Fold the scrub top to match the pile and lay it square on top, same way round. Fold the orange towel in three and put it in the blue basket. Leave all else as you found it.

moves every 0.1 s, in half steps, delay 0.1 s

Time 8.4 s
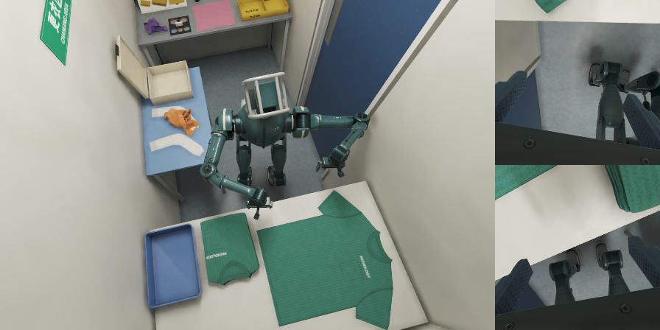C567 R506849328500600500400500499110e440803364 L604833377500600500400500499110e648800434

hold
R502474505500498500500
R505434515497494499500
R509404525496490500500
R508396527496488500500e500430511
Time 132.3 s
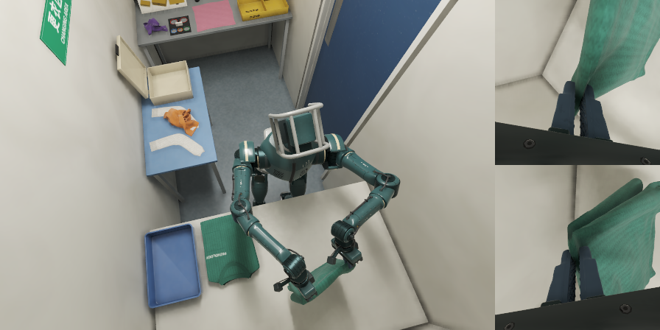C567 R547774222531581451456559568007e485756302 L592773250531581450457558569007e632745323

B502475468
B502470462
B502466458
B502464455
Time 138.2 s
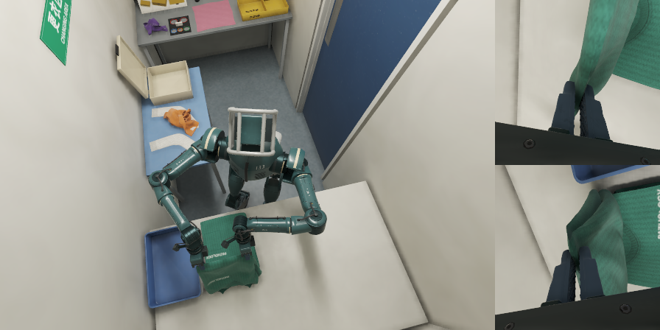C567 R439809250511584446484555582007e390770341 L490807261511584446484555582007e559756291

R489538544507500501500 L490538546507500501500
R491536543508500503500 L489536544507500501500
R491536543508500503500 L491536543507500501500
R491538543507500501500 L492538545508500503500
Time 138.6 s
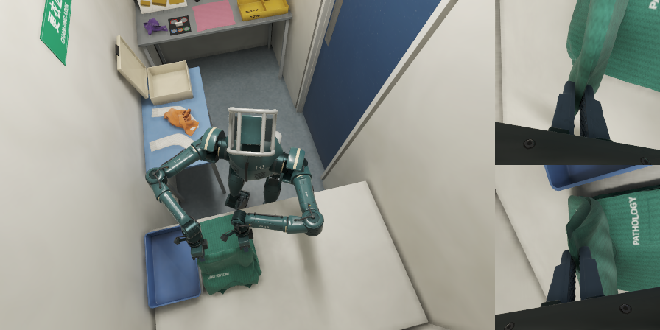C567 R437816260510586450483551585007e385772346 L488815270510586450483551584007e557758290

R488538542509500500500 L492538545508500503500
R488538542509500500500 L489538544507500501500
R490538542507500501500 L489538544509500500500
R489538544505500502500 L491538543e483508497
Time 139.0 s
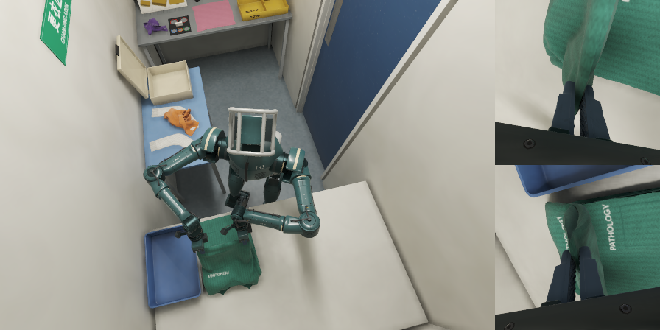C567 R435824269509589455483546587007e381775350 L486823279509589455482546587007e554762288

R491538543505500502500e484506523 L491538543507500501500
R490538542507500501500 L491536543507502501500
R490538542507502501500 L491538543507500501500
R488540542507502501500 L491538543507500501500
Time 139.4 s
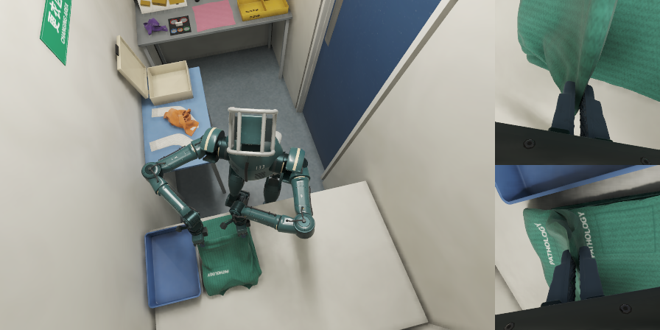C567 R433832277509591459482542589007e377777355 L484831288508591459482542589007e549764288

R489536540505500502500 L490536542
R493522525 L494522527
L498508510503500501500
R500500500 L502500499
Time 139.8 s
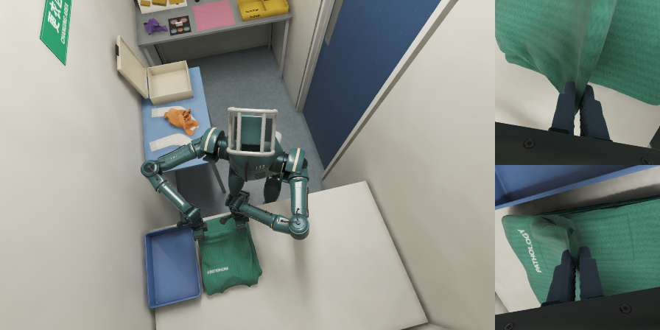C567 R431838284508592461482540590007e374779359 L482837294508592461482540590007e545768287

L502500499
hold
hold
hold
R500500500
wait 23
R496512511 L499512512
R494524522502500499500 L496524521
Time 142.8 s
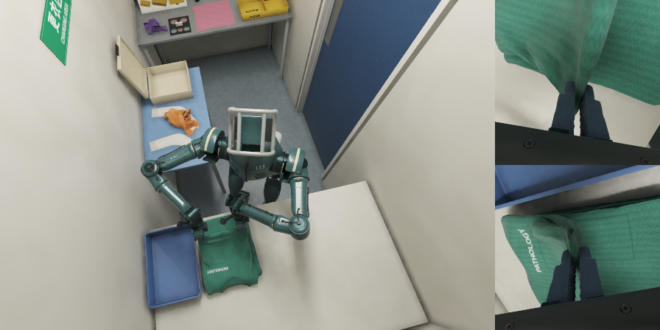C567 R431838284508592461482540590007e374779359 L482837294508592461482539590007e545768287

R494530527 L494530527
R494528527503500501500 L494528527502500499500
R494528527 L495526528
R493528529 L494526531503500501500
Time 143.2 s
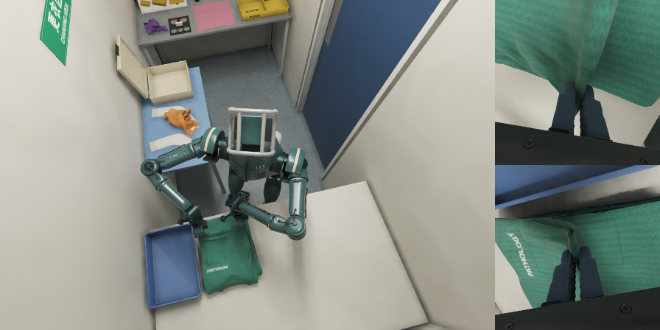C567 R430844289508592462482539590007e373782362 L481843299508592462482539590007e541771287

R493528529 L493526529
R492526527 L495526528
R494526527 L495526528
R493526529503500501500 L493526529
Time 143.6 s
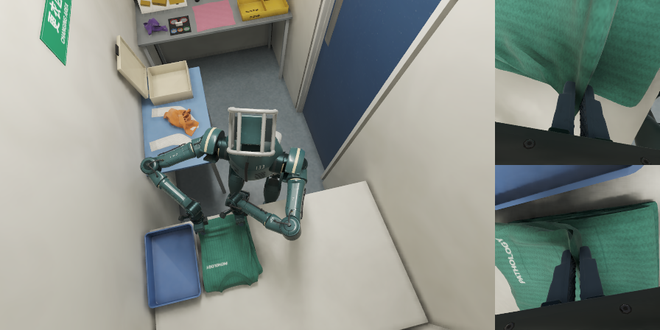C567 R429849295508592462482539590007e371784366 L480848305508592462482538590007e536775287

R493526529 L494526531
R491524530 L494524531
R491524530e494504520 L494522531503500501500
R492524532 L492522532
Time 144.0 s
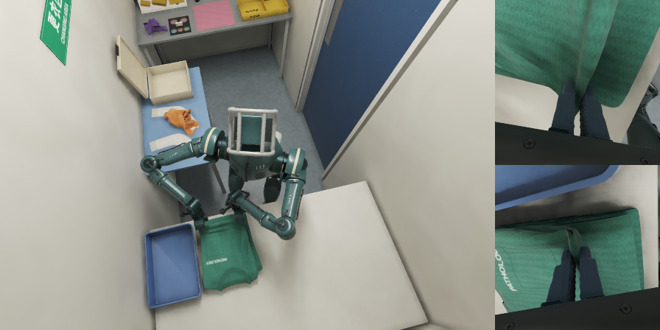C567 R428855301508593463481538591007e369787371 L479853311508592462482539590007e531779288

R493524529 L492524532
R493522529 L493522529e470512511
R495514519 L497512519
L499504507
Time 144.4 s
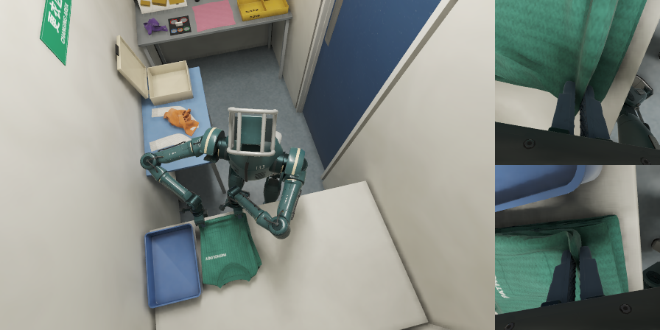C567 R426860307508593463481538591007e368788375 L477858317507593463481538591007e525783290

hold
hold
R499504503 L500504504
R499508507 L500508509
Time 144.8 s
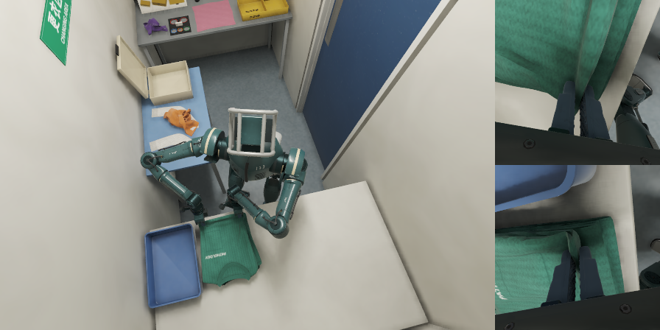C567 R426860308508593463482538591007e367789376 L477859318507593463481538591007e524783290

R498510510 L500510511
R498510510 L500510511
R497508508
hold
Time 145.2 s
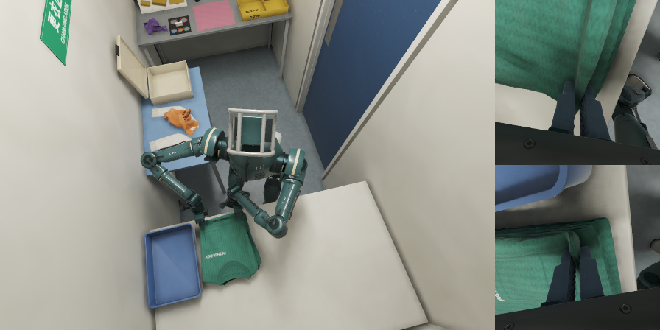C567 R426861309508592463482538591007e367790377 L477860320507592462481538591008e523784290

hold
hold
hold
R498504505503502501513 L500502504502500499512
R499504507503502501525 L499502507502500499524
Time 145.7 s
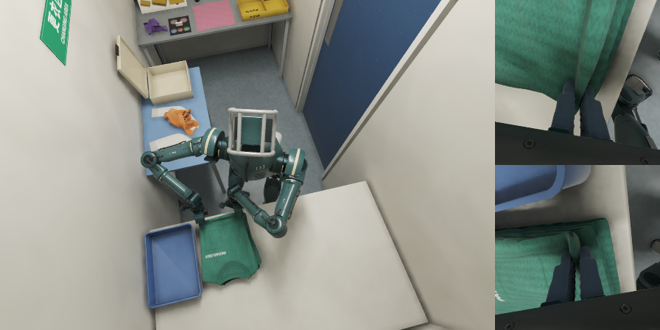C567 R426862309508592462482539590008e367790378 L477861320507592462482538590008e523784291

R497504512 L498500510
R497500512500500500524 L497498512503500501520
R497500517e498494514 L497500517
R497500517500498500512 L495502518500500500509
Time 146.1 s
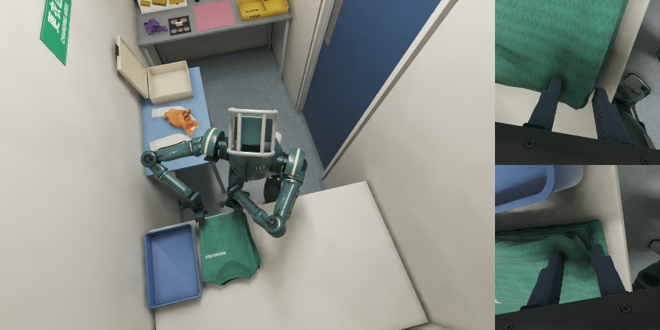C567 R425862312507593463482538591038e367790379 L477861322507593463482538591041e521785291

R495502519 L494502520
R494504522 L494502522
R495502524 L495500524
R497498523 L495500524
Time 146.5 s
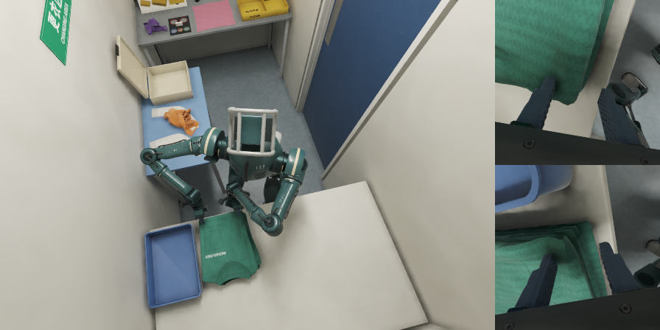C567 R424863316508593463482538591050e366789383 L476861326507593463482538591050e518785293

R495492519 L495492519
R496482515 L496482515
R497464508 L499466507
R499448503 L500448500
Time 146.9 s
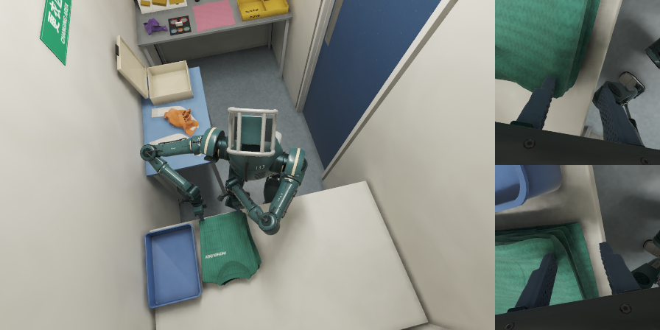C567 R423861320508593463482538591050e365789388 L475859330507593463482538591050e515786294

R502428495 L500426491
R502420490 L502418490
R503444492 L503444492
R501478497
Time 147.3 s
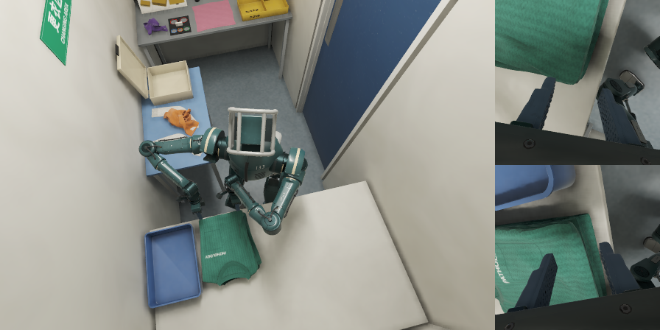C567 R424847319508592463482538591050e365785390 L475846329507593463482537591050e517778293

hold
hold
L500500500
hold
R501490497503500501540 L504486485504500500540
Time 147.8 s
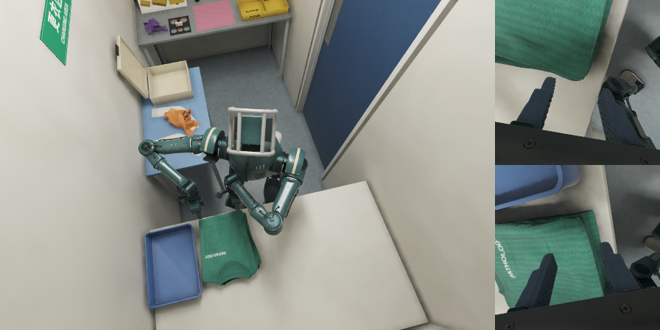C567 R424844319508593463482538591050e365784390 L475843329507593463482538591050e518777293

R499468494507500501500 L512460462509500500540
R500452489510500502500e505474476 L518438442513498501540
R500446491512500503500e504468474 L522432436515498500540
R499446492512498503500e506472473 L520432436515498500540
